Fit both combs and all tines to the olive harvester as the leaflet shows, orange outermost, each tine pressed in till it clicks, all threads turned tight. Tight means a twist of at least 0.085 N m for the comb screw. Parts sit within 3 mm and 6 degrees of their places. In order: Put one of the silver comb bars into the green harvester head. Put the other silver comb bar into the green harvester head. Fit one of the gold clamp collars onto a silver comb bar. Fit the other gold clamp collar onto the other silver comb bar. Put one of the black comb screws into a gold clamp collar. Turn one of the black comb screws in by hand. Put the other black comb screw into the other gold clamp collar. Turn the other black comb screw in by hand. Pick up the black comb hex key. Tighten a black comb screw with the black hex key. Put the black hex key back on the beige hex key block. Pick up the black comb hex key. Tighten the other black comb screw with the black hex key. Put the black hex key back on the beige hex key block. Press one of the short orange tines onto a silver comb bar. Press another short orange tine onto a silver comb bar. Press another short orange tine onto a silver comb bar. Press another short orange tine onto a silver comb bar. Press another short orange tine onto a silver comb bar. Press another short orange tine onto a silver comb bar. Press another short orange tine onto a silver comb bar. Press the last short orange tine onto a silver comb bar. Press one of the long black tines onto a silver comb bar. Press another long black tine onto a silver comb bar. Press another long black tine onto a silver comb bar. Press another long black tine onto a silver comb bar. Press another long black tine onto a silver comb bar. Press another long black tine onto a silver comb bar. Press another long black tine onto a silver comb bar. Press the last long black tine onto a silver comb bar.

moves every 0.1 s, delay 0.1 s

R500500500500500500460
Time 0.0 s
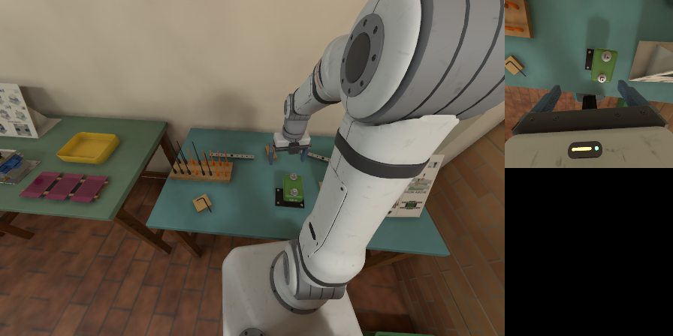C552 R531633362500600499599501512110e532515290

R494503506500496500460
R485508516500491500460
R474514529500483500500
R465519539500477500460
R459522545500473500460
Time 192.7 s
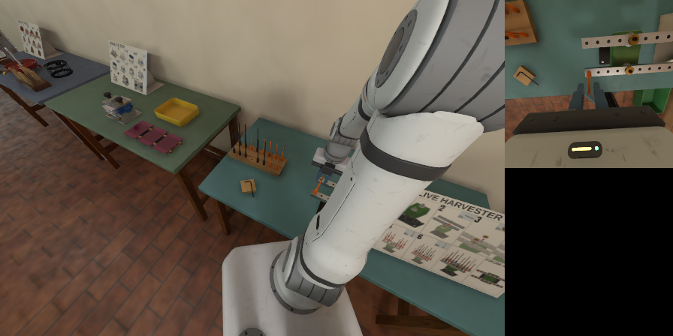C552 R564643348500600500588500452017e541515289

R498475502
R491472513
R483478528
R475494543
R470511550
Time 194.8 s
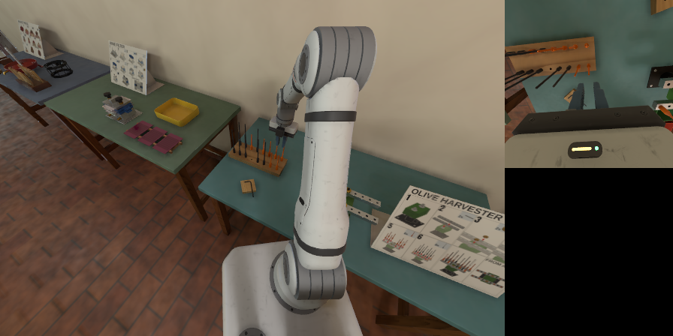C552 R532650401500600500588500452017e532532329

R501527500
R501542501
R500547501
R500542500
R500531500
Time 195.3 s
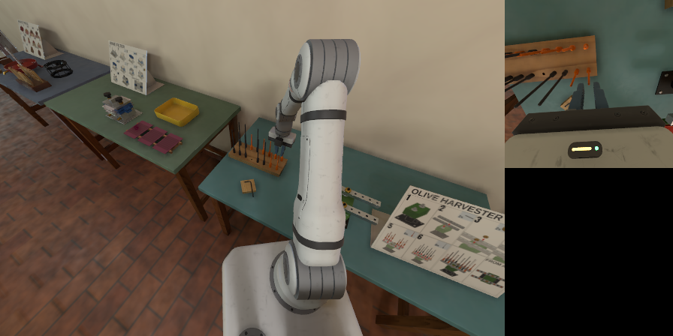C552 R532668401500600499588499452017e532541339

R500516500
hold
hold
hold
hold
R500500500500500501482
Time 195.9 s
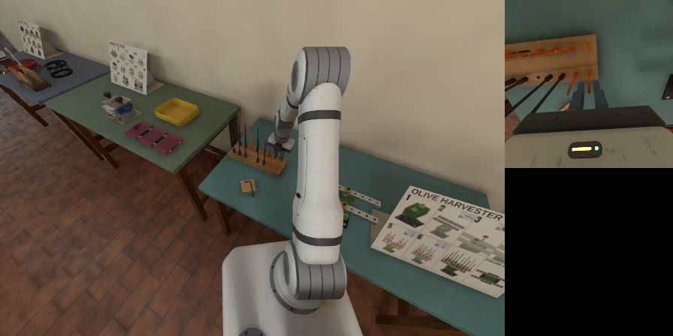C552 R532672401500600500588500452017e532543341

hold
hold
hold
R500497500
R500486500
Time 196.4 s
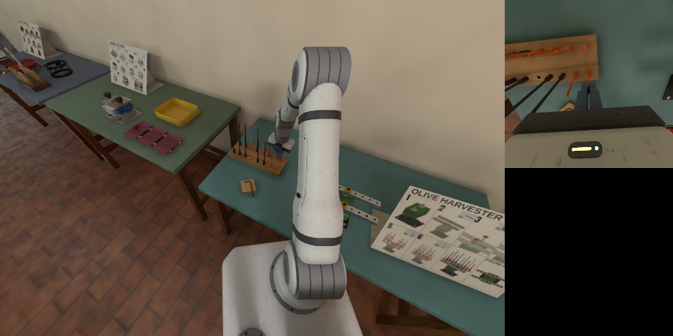C552 R532672401500600500588500452003e532543341

R501472499
R503456496
R507445492
R514441485
R522445477
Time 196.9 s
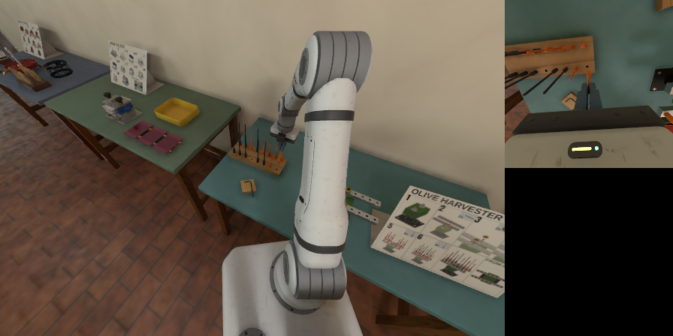C552 R535651398499600500588501452003e534531327

R530454468
R536463462
R540474457499500499500
R543482455
R544489453
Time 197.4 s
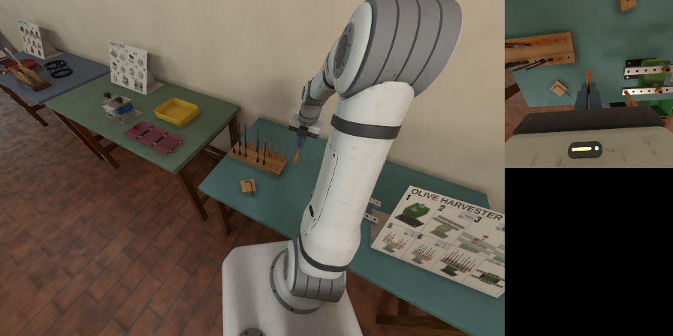C552 R552634380500600500588501452003e539520306

R545494452
R546498452
R546501452
R546502452
R546502452
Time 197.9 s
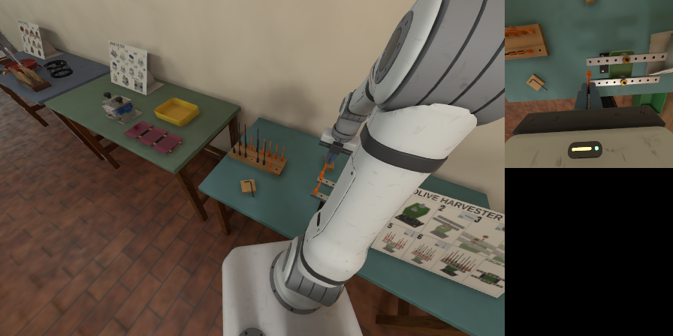C552 R574632356499600501588501452003e543516290

R546501452
R546501452
R544502452
R541502455
R532502466
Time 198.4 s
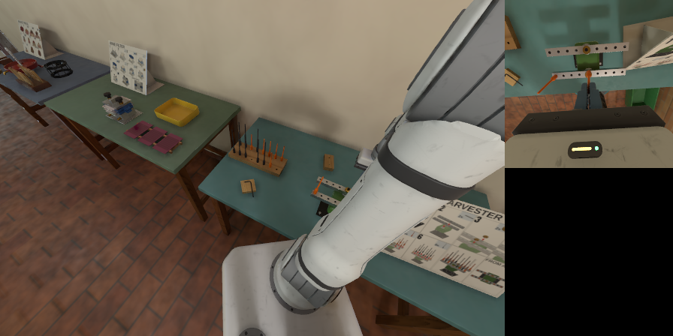C552 R596633333499600501588501452003e545515282

R522501478
R513501488
R507501494
R503500497
hold
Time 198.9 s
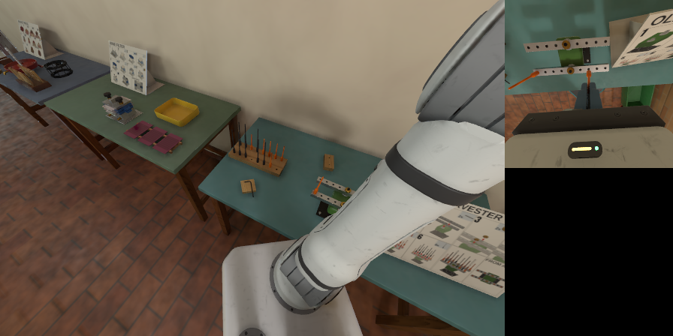C552 R603633326500600500588500452003e547515281

R500500500
hold
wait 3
R498505500
R497510500
R498513500
